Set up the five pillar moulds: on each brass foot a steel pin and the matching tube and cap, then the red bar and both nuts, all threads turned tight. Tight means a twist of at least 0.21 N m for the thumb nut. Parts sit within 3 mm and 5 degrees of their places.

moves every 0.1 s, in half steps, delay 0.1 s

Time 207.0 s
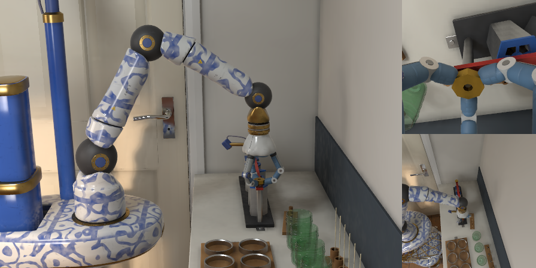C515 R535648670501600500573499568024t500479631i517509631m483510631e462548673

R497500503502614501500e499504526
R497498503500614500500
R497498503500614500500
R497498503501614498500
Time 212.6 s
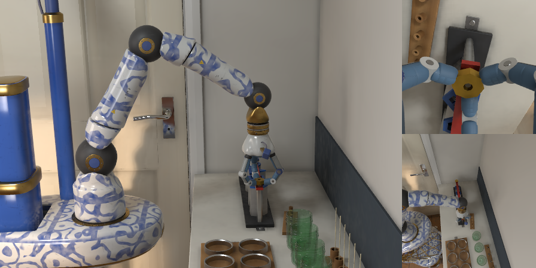C515 R535648670501600500409501542024t500479631i517510631m483511631e462547665

R500500500502614501500t500509495i490494494m509493494
R498500499500616500500i488493493m510493493e498500523
R498498499500614500500t500510494i488493492m511492492
R498498499501614498500
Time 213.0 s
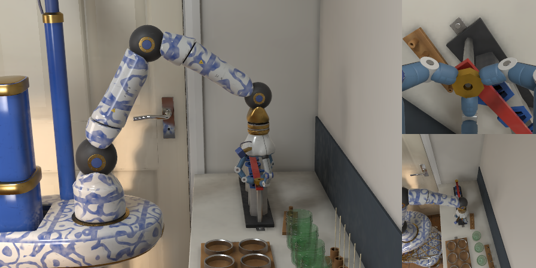C515 R535648670501600500472500596024t500479631i517510631m483510631e462547669

R498498499503616499500
R497498501502614501500
R497498501502614501500
R497498501500616500500
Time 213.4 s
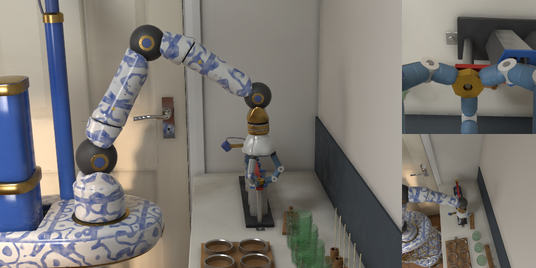C515 R535648670501600500556499583024t500479631i516510631m483510631e462548672

R497498501500616500500e497504525
R497498501501614498500
R497498501501614498500
R497498501503614499500t500509495i490491493m512491491
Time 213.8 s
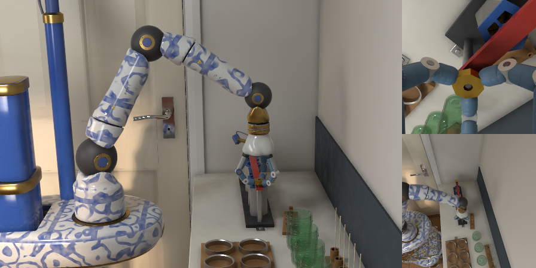C515 R535648670501600500600499509024t500480631i516511631m483511631e462549677

R497498503503614499500
R497498503500614500500e499506530
R497498503500614500500
R497498503500616500500
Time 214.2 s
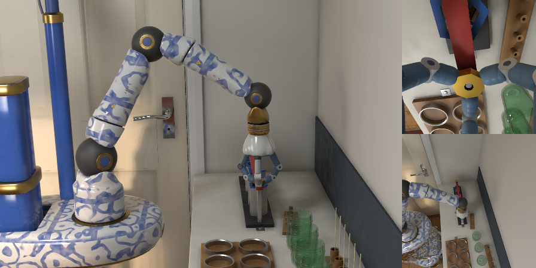C515 R535648669501600500571499429024t500480631i517510632m483511631e462550682

R497498503502616501500
R498498504501614498500e501514536
R498498504501614498500
R498498504500614500500
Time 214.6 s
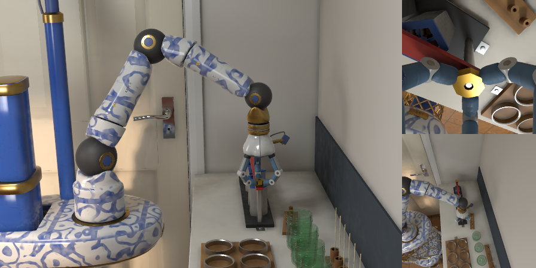C515 R535648669500600500490500401024t500480631i517510632m484511631e463552689

R498498504502614501500
R498500504500614500500
R498500504500612500500t500508496i489493493m509492493e506526545
R500498504500580500500t500504498i495497497m503496497
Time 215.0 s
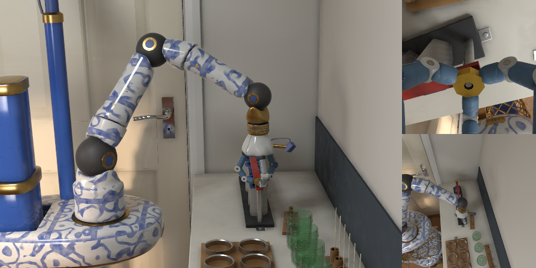C515 R535648670500600500417500444024t500479632i518509632m485511631e464556696

R501498503500536500500t500500499i500501500m499500500
R499500502500510500500t500499500i500501500m499501500
R499500502t500499500i501501500m498501500
Rt500498500m498501500
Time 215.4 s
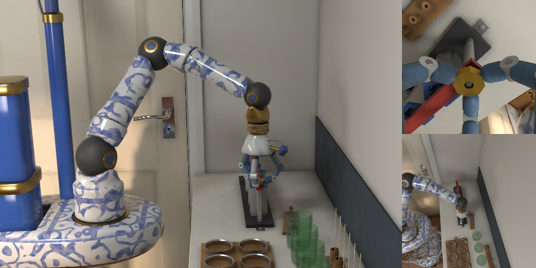C515 R535648670501600500402501479027t500478632i520510632m484512631e464559701

Rt500496500i503502499m496502500
Rt500494500i504503500m495502501
R500500500500488500500t500496500i504503500m495501501
R501500498500446500500i502502500
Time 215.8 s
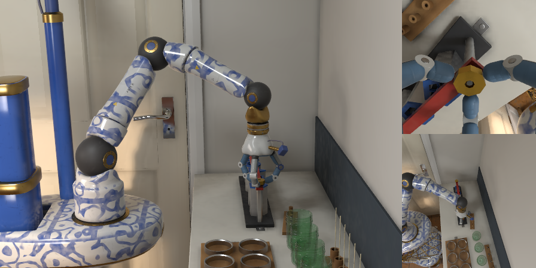C515 R535648670501600500402500478035t500474632i523512632m480513631e464559701

R499500497500406500500
R500498500500388500500m498500500
R500498500498384499500t500500501m499500501
R500498500498384499500
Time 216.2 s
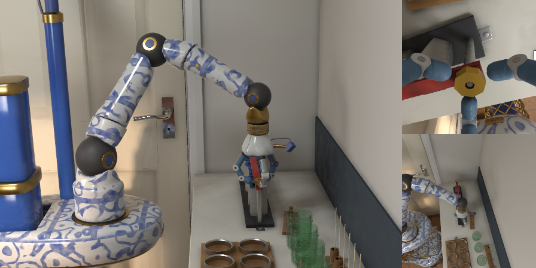C515 R535648670500600500432500426040t500472632i524514632m477514632e463555694

R500498500500386500500e498488471
R501500498500386500500
R501500498498386499500
R498498499498386499500
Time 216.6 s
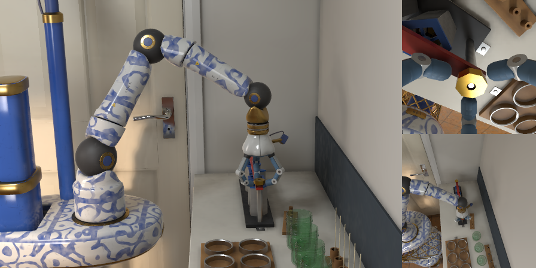C515 R535648670501600500515500401040t500472633i524514632m476514633e463551687

R500500500499384502500
R500500500499386502500
R500500500500386500500
R498498499500384500500
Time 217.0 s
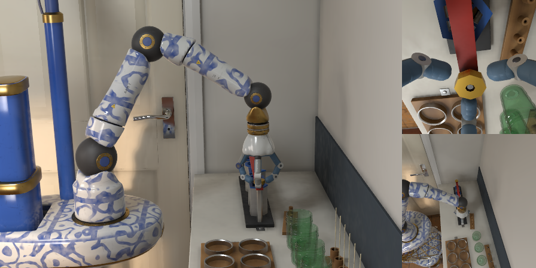C515 R535648670501600500586499448040t500472633i524514632m476514633e462549680

R501500498498384499500
R502500501498386499500e499498487
R500498500499386502500
R500498500499386502500
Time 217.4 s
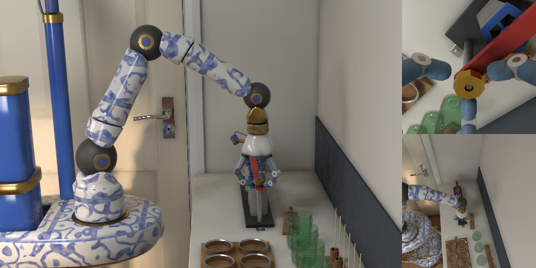C515 R535648670501600500594499534040t500472633i524514632m476514633e462548675

R501500498498386499500
R498500499498386499500
R497500501499384502500
R500500500499384502500
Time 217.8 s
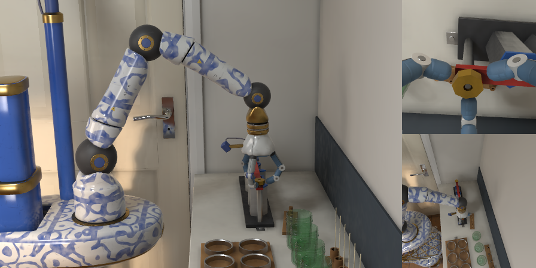C515 R535648670501600500534500594040t500472633i524514632m476514633e462547671

R501500498500384500500
R500500500500386500500
R500500500498386499500t500504500i498499501m503498500
R500500500498384499500t500509500i493496501m508495500e500498491
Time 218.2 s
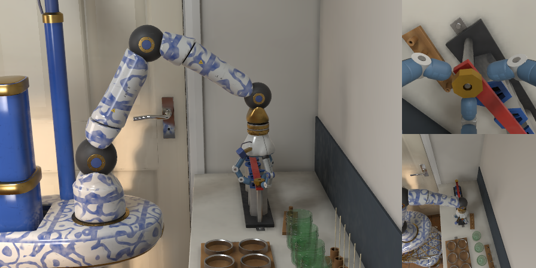C515 R535648670501600500448500585040t500472633i524514632m476514633e462547667

R498498499500396500500t500501499i499499500m501499499
R500500500500438500500t500503498i495497497m505497497
R500500500t500506496i491495494m509495494
Rt500512494i486492491m515492491
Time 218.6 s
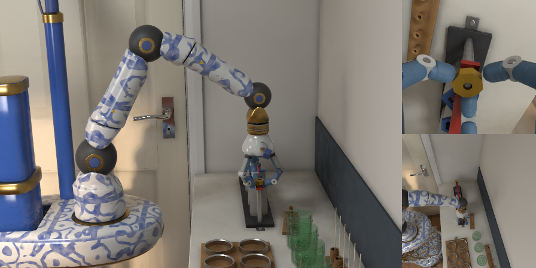C515 R535648670501600500405501531031t500476632i521512632m480511632e462547664

hold
R500498500500512500500t500510495i488493493
R500498500500554500500
R500498500500594500500m512492493
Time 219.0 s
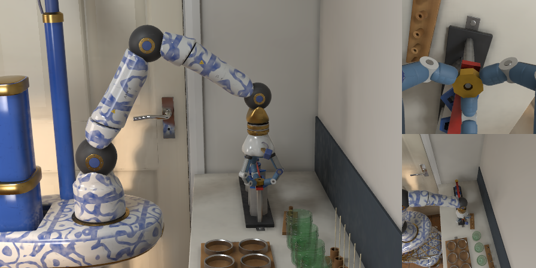C515 R535648670501600500406501533024t500479631i518510630m484510630e463547665

R498498499502612501500
R498498499502616501500
R498500499500614500500
R498500499500614500500
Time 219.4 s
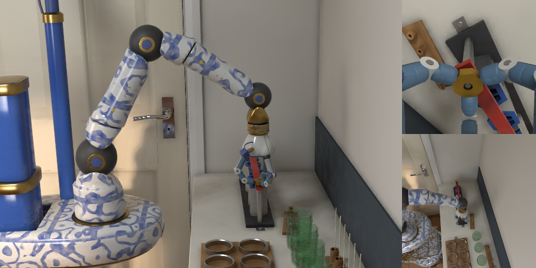C515 R535648670501600500458500591024t500479632i518510631m484510631e462547667

R498500499502616501500
R497500501503616499500e498502523
R497498501500616500500
R497498501500614500500m512491491
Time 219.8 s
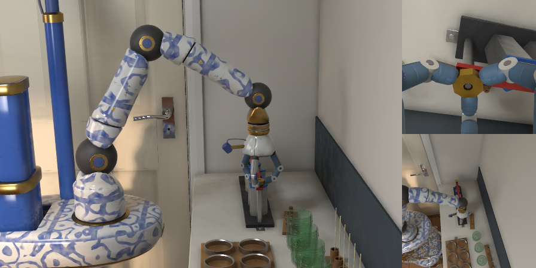C515 R535648670501600500543499590024t500479631i517510631m483510631e462547671

R497500501502614501500
R496500500503616499500
R497500501500614500500
R497500501500614500500
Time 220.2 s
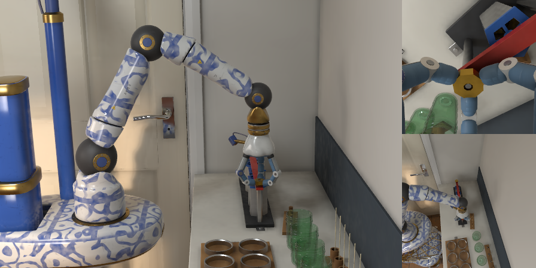C515 R535648670501600500597499524024t500480631i518510631m483510631e462548676

R497500501501614498500e498506528
R497500503503614499500
R497500503502616501500
R497500503500614500500
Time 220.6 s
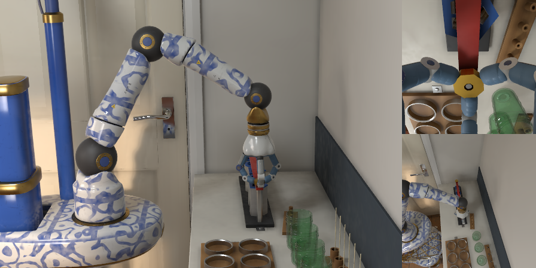C515 R535648670501600500580499441024t500480631i518511631m483510631e462550681

R497500503500614500500
R497500503501614498500e500512535
R497500503501616498500
R498498504502616501500
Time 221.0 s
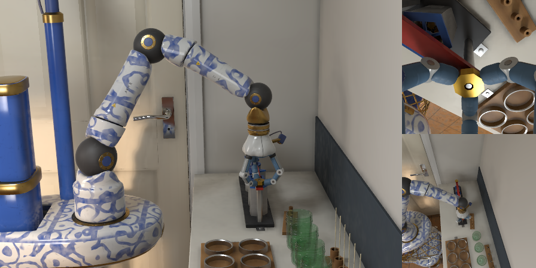C515 R535648669501600500506500400024t500480631i518510631m484510631e463552687

R498500504502614501500
R498500504500614500500
R498500504500614500500e504524544
R498500504500604500500t500507496i490495494m508493494
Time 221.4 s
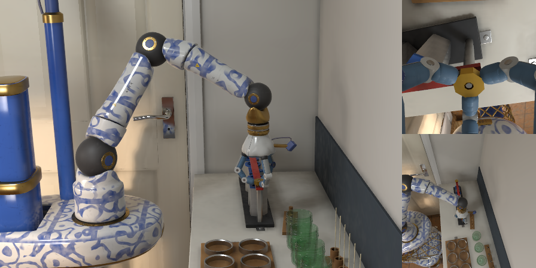C515 R535648669500600500426500432024t500480631i518510631m484510631e464555695

R499498502500564500500t500502499i497499499m502498499
R499500502500526500500t500499500i500501500m499500500
R499500502i501501500m499501500
Rt500499500i501501500m498501500
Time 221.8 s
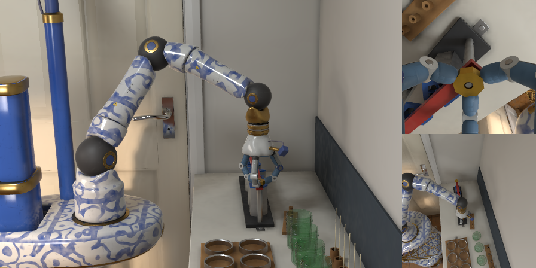C515 R535648670501600500402501478026t500478632i520511632m484511631e464559700

R499500502500500500500t500498500i501501500m498501500
Rt500495500i504502500m495503500
Rt500494501i505503500m494502501
R501500498500482500500t500496500i504502500
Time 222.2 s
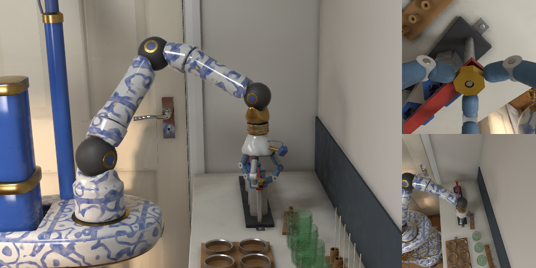C515 R534648670501600500402501479032t500475632i522512632m481512631e464559701

R501500498500436500500t500499500i501501500
R501498498500398500500
R498498499498386499500m499500500
R500500500498386499500
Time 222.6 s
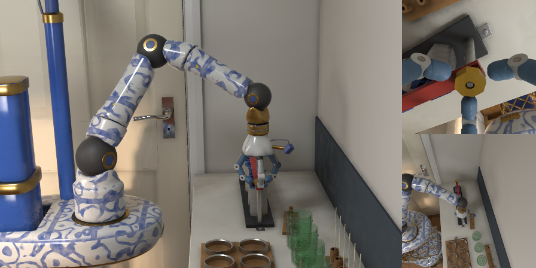C515 R535648670500600500421501439040t500472632i525514632m477514632e464556696

R500500500499386502500e498486471
R500500500499384502500
R500498500500384500500
R501498498500386500500
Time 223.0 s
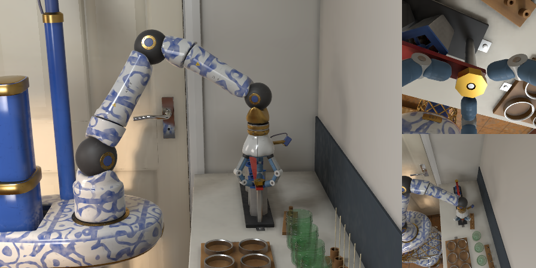C515 R535648670500600500497500400040t500472632i525514632m476514632e463552688

R501500498498386499500
R500500500498386499500
R498500499500384500500
R500500500500386500500
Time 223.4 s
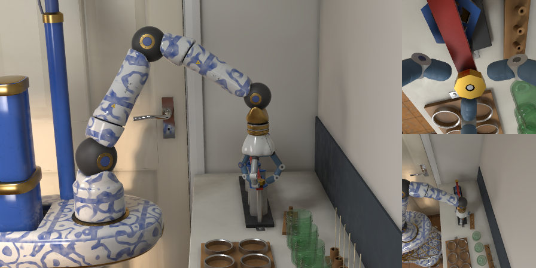C515 R535648670501600499576499434040t500472632i525514632m476514632e462549681

R500500500499386502500e501496483
R500498500499384502500
R500498500500384500500
R501500498498384499500
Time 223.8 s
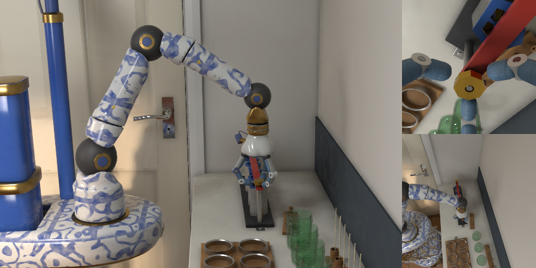C515 R535648670501600500599500517040t500472632i525514632m476514632e462548676

R500500500498386499500
R500500500499386502500
R498500499499386502500
R500500500500384500500
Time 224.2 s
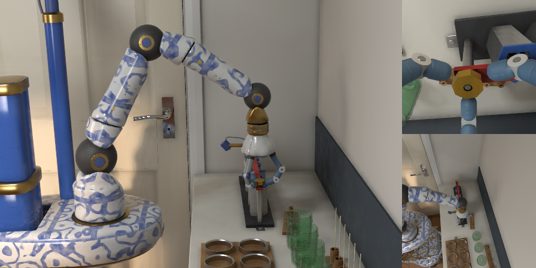C515 R535648670501600500550500587040t500472632i525514632m476514632e462547671

R500498500500384500500e499500488
R500498500498384499500
R500500500498386499500
R498500499500386500500t500505500i497498500m504498500
